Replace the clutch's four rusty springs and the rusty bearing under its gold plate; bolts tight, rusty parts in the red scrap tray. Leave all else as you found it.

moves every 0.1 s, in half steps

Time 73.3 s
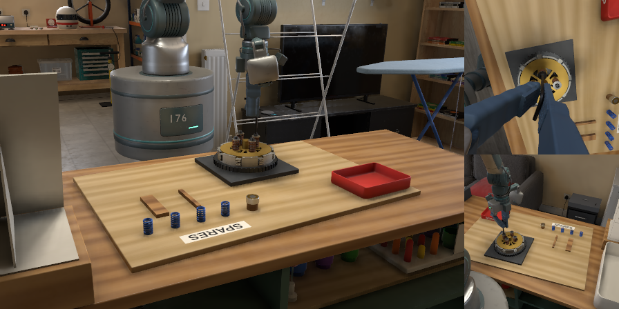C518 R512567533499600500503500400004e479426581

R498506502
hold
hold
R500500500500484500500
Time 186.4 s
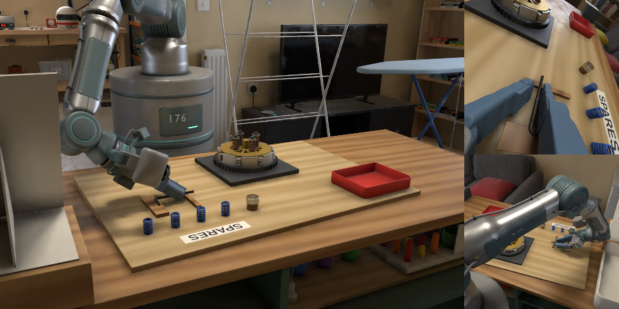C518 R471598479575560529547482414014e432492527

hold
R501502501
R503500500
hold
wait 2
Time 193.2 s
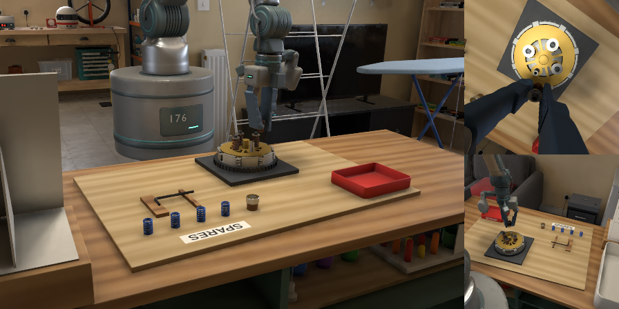C518 R521573523497600496569505573016e487434573

R608508477503434500500
R612518477502434499500
R612524479503432496500
R612526478503432497500
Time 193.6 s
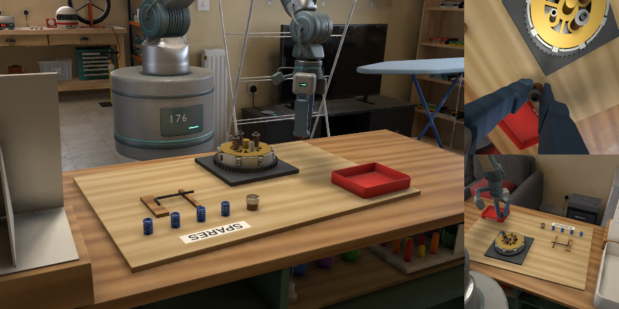C518 R545577518498600498525503597016e499446570

R611528476501432498500
R610528477502432498500
R604526479502434498500
R596524480500438498500
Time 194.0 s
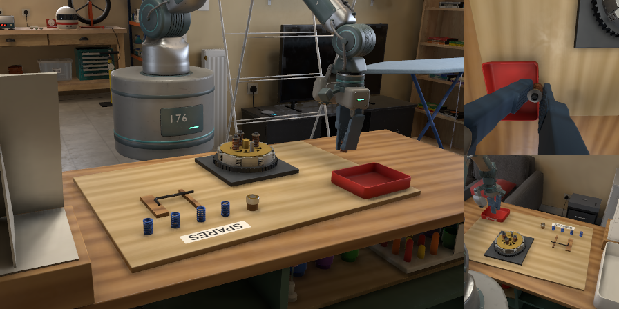C518 R570584513499600500474500596016e512464566

R569516484499456498500
R541508491499474497500
R515500496499488497500
R503498499500496500500
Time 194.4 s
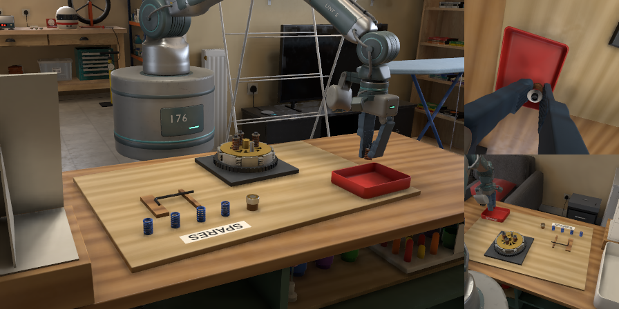C518 R581587510500600500451500587016e518474565

hold
hold
R499510506
R503524511500498500500
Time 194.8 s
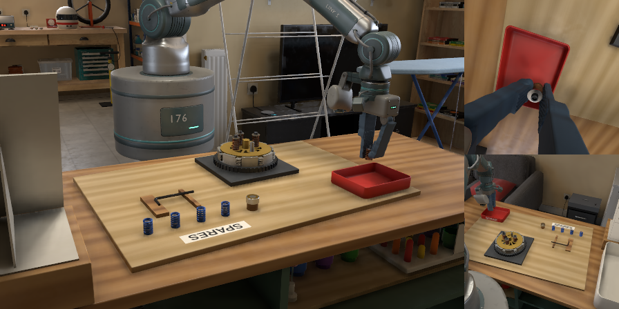C518 R581587511500600500451500587016e518475565

R501538510
R500542504
R497538501499500497500
R497528501
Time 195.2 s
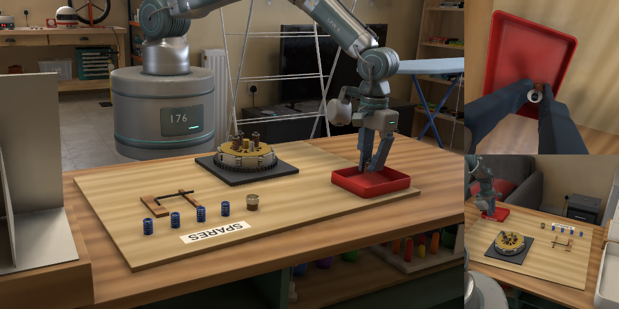C518 R582597512500600500450500587016e520480564

R497516501
R497512501
hold
hold
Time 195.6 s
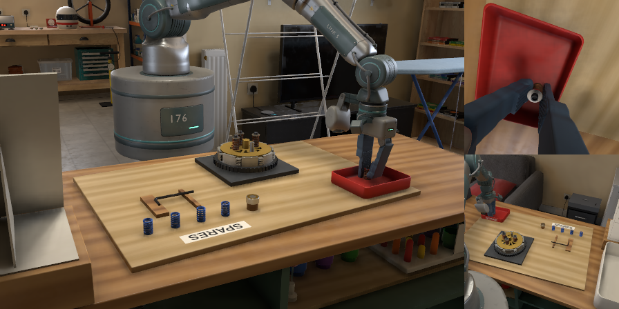C518 R582600512501600500450500587016e520482564

R497500501
hold
hold
R497502501500500500511
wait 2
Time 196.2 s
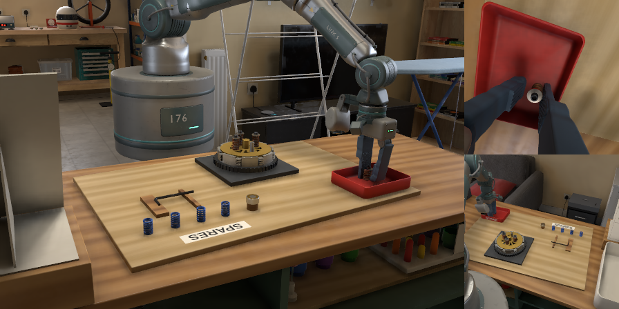C518 R582601512500600500450500587027e520483564

hold
R496496502
R495494504
R497494505
hold
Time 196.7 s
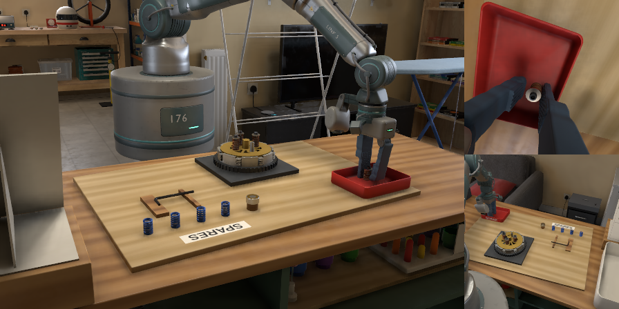C518 R581600512500600500450500587027e520482564

R496496502
hold
hold
hold
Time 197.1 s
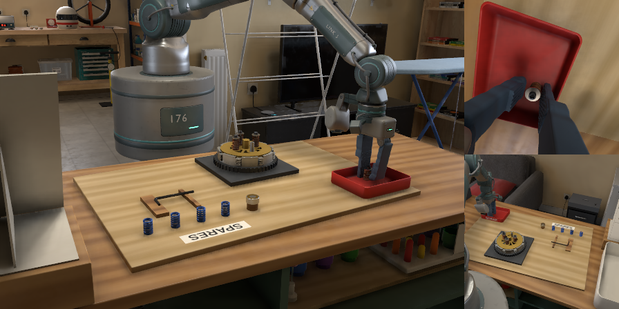C518 R581600512500600500450500587027e520482564

R497476501
R497452501500500500503
R494436503500502500503
R483436506500508500500
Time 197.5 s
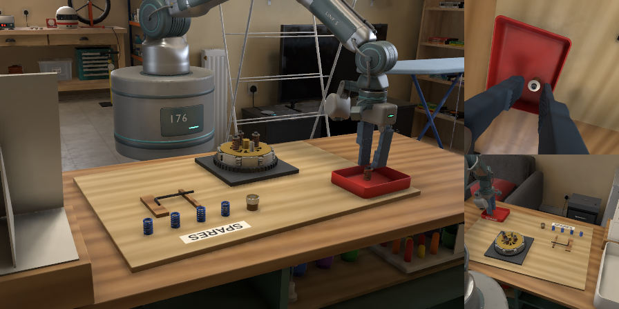C518 R581590513501600500451501587030e519476565

R452448516500530500500
R420460527500554500500
R397466535498568499500
R388466539498572499500
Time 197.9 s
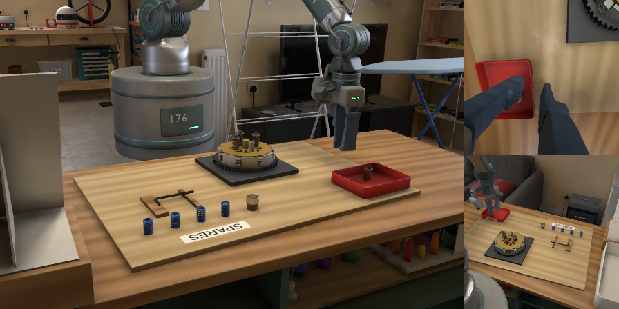C518 R563582519501600498491502600030e510458569

R386466540498574500500
R387468540500574502500
R388470540500574502500
R388470538499574502500
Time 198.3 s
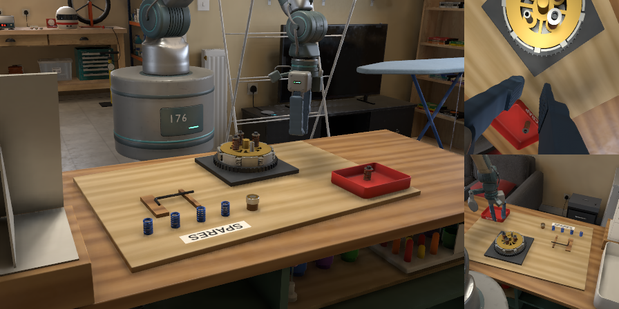C518 R539576527499600497545503589030e498441574

R387478540499576503500
R384488540499576503500
R389500538500572503500
R398506535500564503500
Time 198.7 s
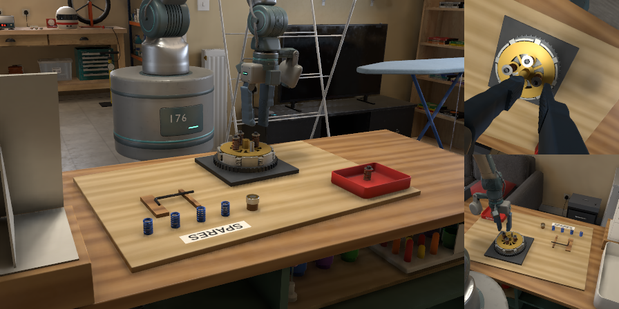C518 R515574536496600497586505552030e486430579

R424506526501548503500
R453502516499530502500
R479500508
hold
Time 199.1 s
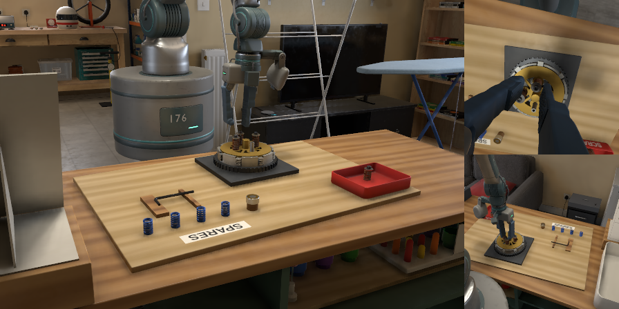C518 R506575539495600497594505534030e481428579

R499498502502500501500
hold
hold
R500518500
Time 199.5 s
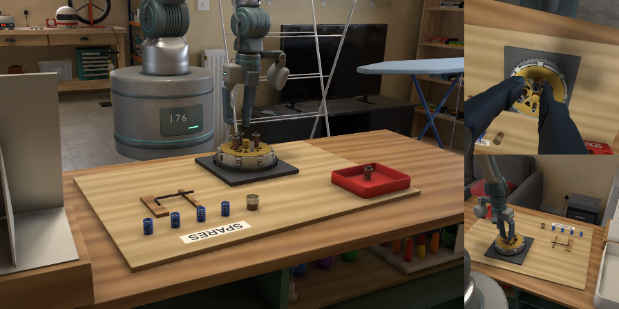C518 R506575539495600498594505534030e481428579

R500538500
R502546501
R499540502
R496530501
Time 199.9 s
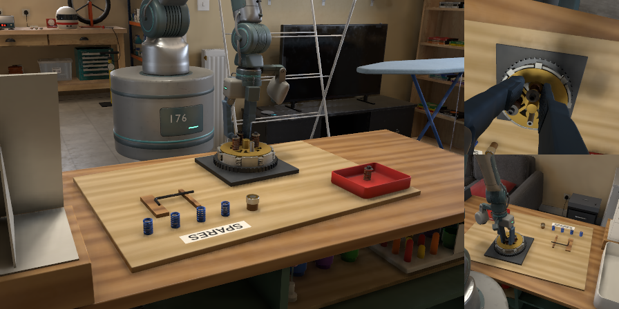C518 R507585539495600499594506534030e486434573

R494518500
R496506501
hold
hold
R499498502498500499470
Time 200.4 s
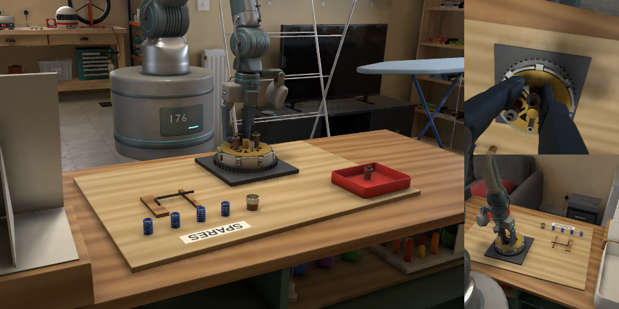C518 R506587538495600498594505534030e486435572

hold
hold
R498498499
hold
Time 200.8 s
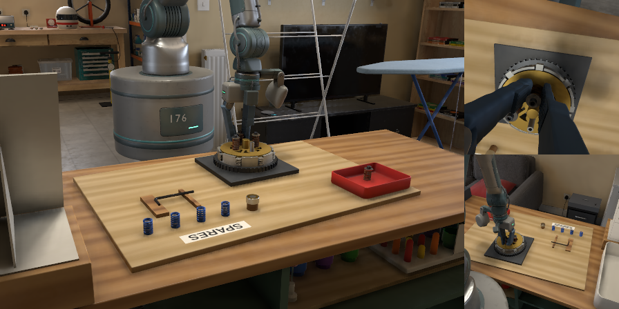C518 R506587538495600498594505534017e486435572

hold
hold
hold
R499496502
R499494502500498500500
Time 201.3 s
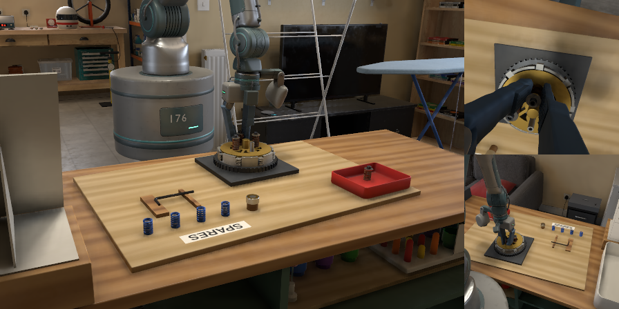C518 R506587538495600498594506534017e486435572

R499492502500486500500
R497492503500474500500
R497494503500468500500
R496494503500468500500
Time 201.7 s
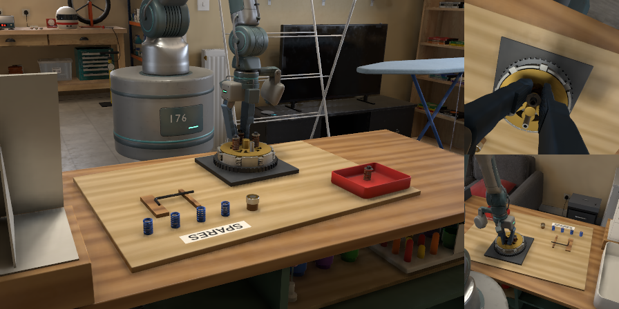C518 R506586539496600497585505552017e486434572

R498494503500474500500
R498494503500482500500
R499494502500490500500
R499496502
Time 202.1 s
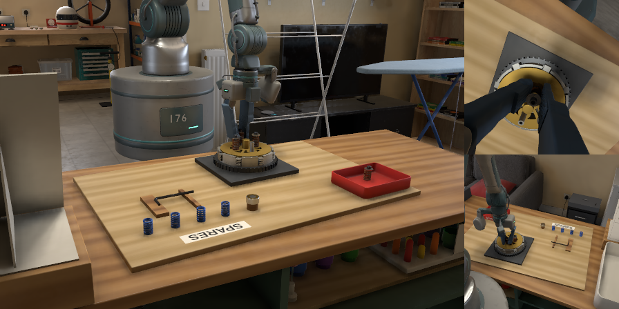C518 R505585539496600497579505562017e485434573

hold
hold
R499474502
R502452501500498500500
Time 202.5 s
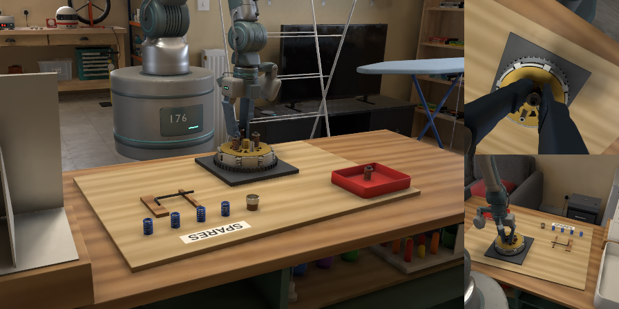C518 R506582539496600496579505562016e484432574

R514444495500490500500
R531450486500480500500
R565468468502462501500
R595486454503444500500
